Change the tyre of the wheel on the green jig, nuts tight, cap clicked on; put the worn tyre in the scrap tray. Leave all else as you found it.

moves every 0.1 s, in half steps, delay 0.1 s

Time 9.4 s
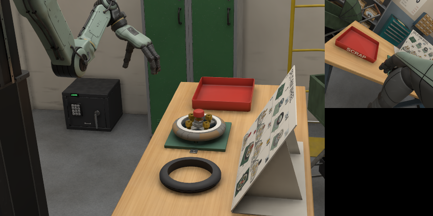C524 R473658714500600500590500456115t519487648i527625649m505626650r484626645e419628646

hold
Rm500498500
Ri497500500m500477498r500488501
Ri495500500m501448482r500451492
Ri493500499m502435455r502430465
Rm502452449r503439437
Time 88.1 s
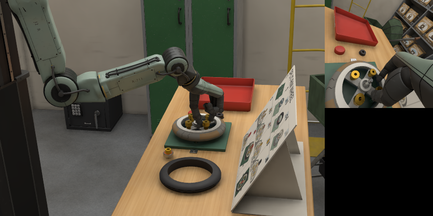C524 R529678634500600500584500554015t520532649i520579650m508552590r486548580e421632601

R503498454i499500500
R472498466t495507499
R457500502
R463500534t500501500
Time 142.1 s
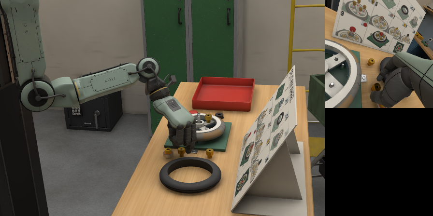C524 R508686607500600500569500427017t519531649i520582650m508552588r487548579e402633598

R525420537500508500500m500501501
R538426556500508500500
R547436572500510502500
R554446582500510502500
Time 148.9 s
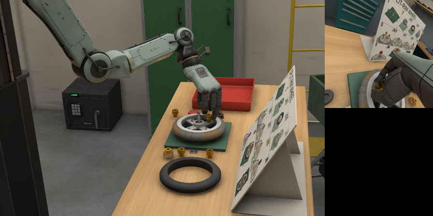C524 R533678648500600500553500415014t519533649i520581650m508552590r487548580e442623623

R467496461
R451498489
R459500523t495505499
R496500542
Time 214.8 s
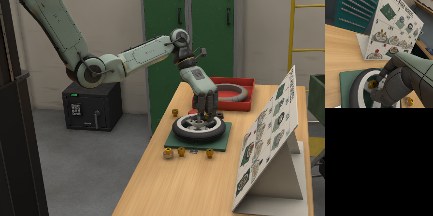C524 R530678642500600500554500416014t520533649i521580650m507553590r487548579e437626619

R527500538
R496500544t505506499
R466500520
R452498487t500500499
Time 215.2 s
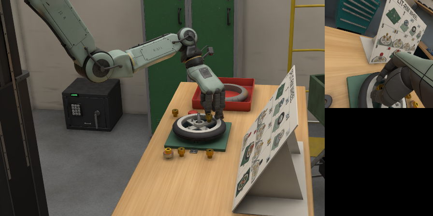C524 R534678648500600500554500416014t520533649i521580650m507553590r487548579e442623623

R473500462t499499500
R505502454
R534500480
R546500515
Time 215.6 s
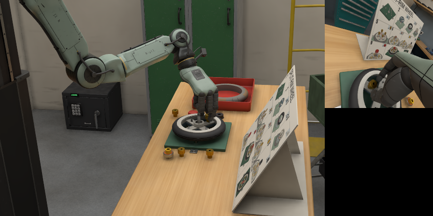C524 R530678642500600500554500416014t519533648i521580650m507553590r487548579e437626619

R527500538
R496500544t505506500
R464500519t502503500
R452496487t501501500
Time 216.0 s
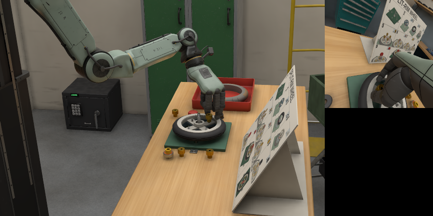C524 R534678648500600500554500416015t519532649i521580650m507553590r487548579e442623623

R473500462
R505502454
R535500478
R546502513
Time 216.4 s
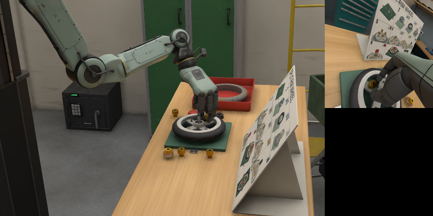C524 R529678642500600500554500416014t520533649i521580650m507553590r487548579e437626619

R529500538
R496500544
R464500519
R452498487
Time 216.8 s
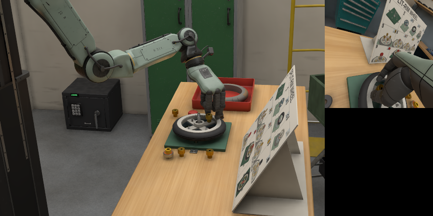C524 R534678648500600500554500416014t520533649i521580650m507553590r487548579e442623623

R473500462
R504502456r500500501
R536500480
R548500513
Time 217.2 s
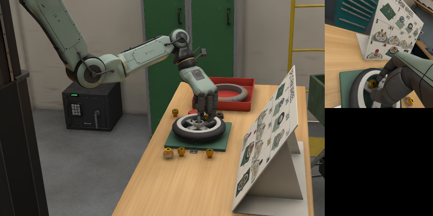C524 R529678642500600500554500416014t520533649i521580650m507553590r487548579e437626619

R528500536
R494500544t504506499
R464500519
R452496487t500501500
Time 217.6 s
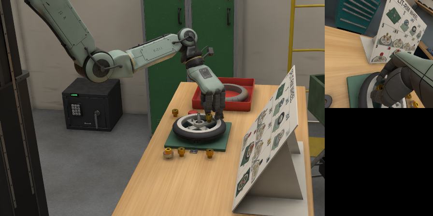C524 R534679648500600500554500416014t520533649i521580650m507553590r487548580e442623623

R473500462t500499500
R504502456
R536500480
R548502513
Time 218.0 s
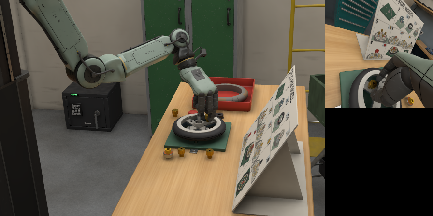C524 R529678642500600500554500416014t520533649i521580650m507553590r487548580e437626619

R528500536t502502500
R494498544t504506500
R464500519t501503500
R452498487t500501500
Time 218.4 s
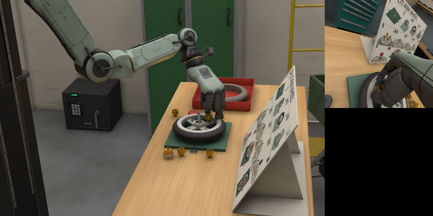C524 R534678648500600500554500416015t519532649i521580650m507553590r487548580e442623623

R473500462
R505502454
R534500480
R548502513
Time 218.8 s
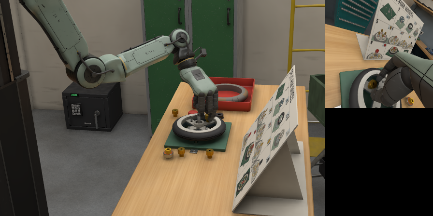C524 R529678642500600500554500416014t520533649i521580650m507553590r487548580e437626619

R527500538
R496498544t505506499
R482500531
R489498512t501500500
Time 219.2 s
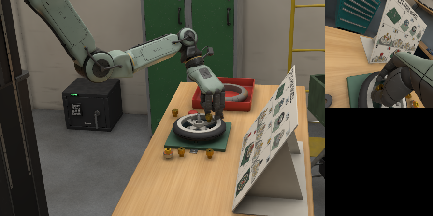C524 R534679648500600500554500416014t519533649i521580650m507553590r487548580e442623623

Rt500499500
hold
R500500500
R482500488
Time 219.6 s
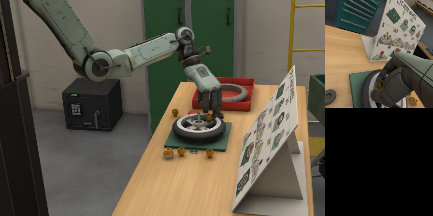C524 R533678649500600500554500416014t520533648i521580650m507553590r487548580e442623624

R462500474
R473500460
R503500454
R533500478
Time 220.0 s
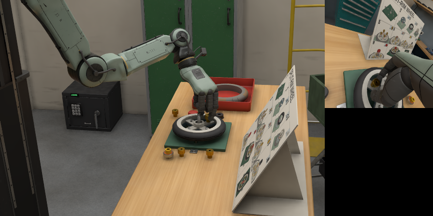C524 R529678645500600500554500416015t520533648i521581650m507553590r487548580e437626620

R546502513
R529500538t502502500
R496500544t504506500
R464500519
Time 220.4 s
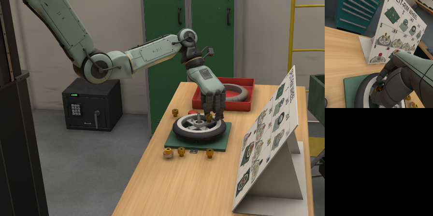C524 R535678645500600500554500416016t519531649i521580650m507553590r487548580e442623623

R452498487t500501500
R473500462
R505502454
R534500480
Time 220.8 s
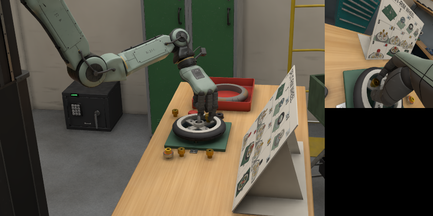C524 R528678644500600500554500416014t520534649i520581650m507553590r487548580e437626620

R546502515
R527500538
R496500544t505505500
R466500520
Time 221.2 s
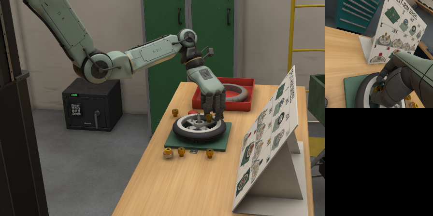C524 R535678646500600500554500416016t518531649i521580650m507553590r487548580e442623622

R452498485
R473498462
R505500454
R535500478
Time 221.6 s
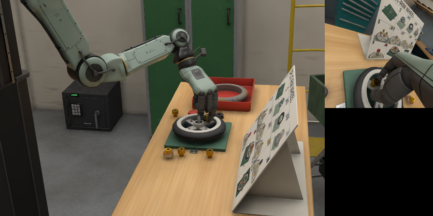C524 R528678644500600500554500416014t520533649i520581650m507553590r487548580e437626620

R546502513t499500500
R527500538t502502499
R496500544t505506499
R466500520t502503499
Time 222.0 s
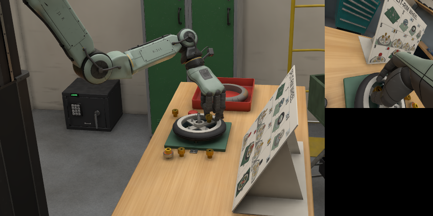C524 R535678645500600500554500416016t518531649i521580650m507553590r487548580e442623622

R452498487
R473500462t499500500
R504502456
R534500480
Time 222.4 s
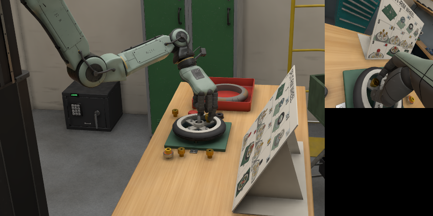C524 R528678644500600500554500416014t520534648i520581650m507553590r487548580e437626620

R548502513
R527500538t503501500
R494500544t506506500
R466500520
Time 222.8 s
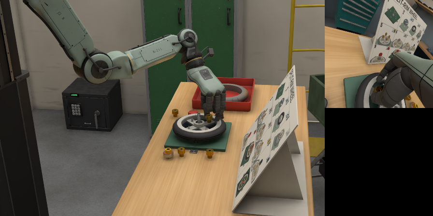C524 R535679645500600500554500416016t518531649i521580650m507553590r487548580e442623622

R454498487t501501500
R473500462t499500500
R505502454
R535500478
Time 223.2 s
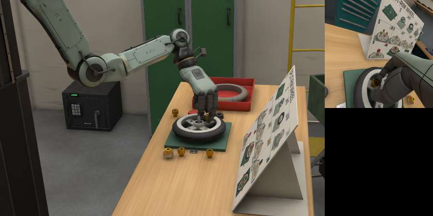C524 R529679644500600500554500416014t520534649i520581650m507553590r487548580e437626620

R546500513
R527500538
R495500546t506506499
R466500520
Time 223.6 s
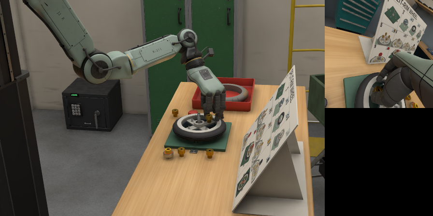C524 R535679645500600500554500416016t518531649i521580650m507553590r487548580e442623622

R452498487t501501500
R473500462
R505502454t499499500
R535500478
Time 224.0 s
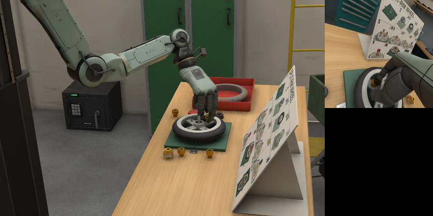C524 R529679644500600500554500416014t520534649i520581650m507553590r487548580e437626620

R546500513
R527500538
R496500544t505506500
R466500520
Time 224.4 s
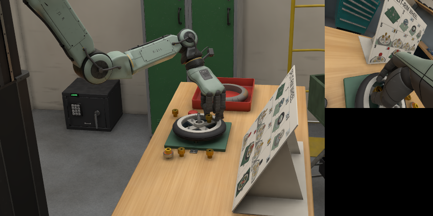C524 R535679645500600500554500416016t518531649i521580650m507553590r487548580e442623622

R452498487t501501500
R473500462
R504502456t499500500
R534500480
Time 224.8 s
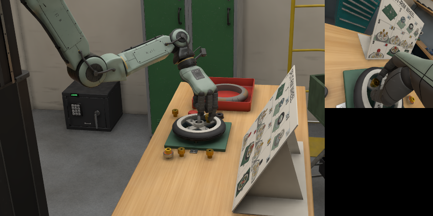C524 R529679644500600500554500416014t520533649i520581650m507553590r487548580e437626620

R546500513
R528500536t503502500
R496500544
R466500520
